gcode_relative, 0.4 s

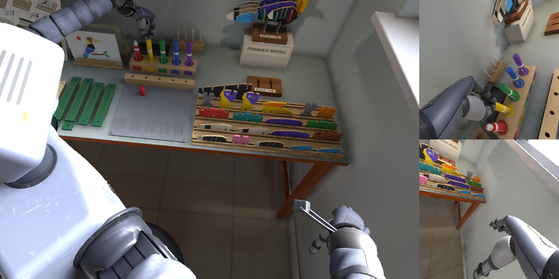R 437 -427 994, 0 0 -100, 100 0 0, 96, tips 15 -12 123, 21 106 124, 4 106 125, -13 107 122, -28 104 102. L 633 495 947, -1 0 -100, -100 -8 0, 2, tips 16 -38 125, 24 -53 126, 7 -56 126, -10 -40 66, -22 -39 60. Base. Camera 79 -320 1649, 44 34 -83, 69 -72 6

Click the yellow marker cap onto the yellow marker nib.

T2 G91 G1 X-1.5 Y-0.5 Z-16.6 A0.0 B0.0 C0.0 S0.0
T2 M100 (thumb) -0.1 -8.3 -2.7
T2 M100 (index) -1.1 6.5 -2.5
T2 M100 (middle) -1.1 4.1 -1.8
T2 M100 (ring) 0.0 -1.0 -2.1
T2 M100 (little) 0.1 -1.0 -1.6
